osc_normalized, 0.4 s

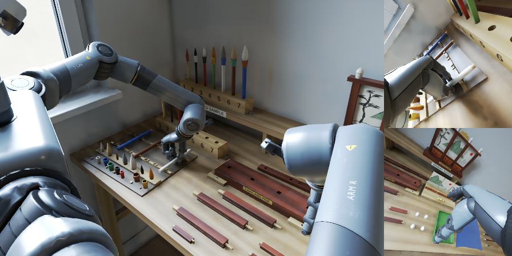R 538 -280 262, 0 0 -100, 100 0 0, 96, tips 17 -13 122, 29 106 123, 6 107 125, -18 107 121. L 518 353 30, -8 -6 -100, 33 -94 3, 9, tips 17 -33 124, 24 -58 125, 6 -58 125, -13 -40 64. Base. Camera 113 -542 711, 41 77 -49, 87 -49 -5

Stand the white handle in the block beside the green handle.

[0.000, 0.000, 0.000, 0.000, 0.000, 0.000, -1.00, 0.000, 0.000, 0.000, 0.000, 0.000, 0.000, 0.000, 0.000, 0.000, 0.000, 0.000, 0.000, 0.044, 0.016, 0.194, 0.039, -0.063, -0.001, 1.00, 0.000, 0.000, 0.000, 0.000, 0.000, 0.000, 0.000, 0.000, 0.000, -0.001, 0.000, -0.025, 0.000, 0.000, 0.000]
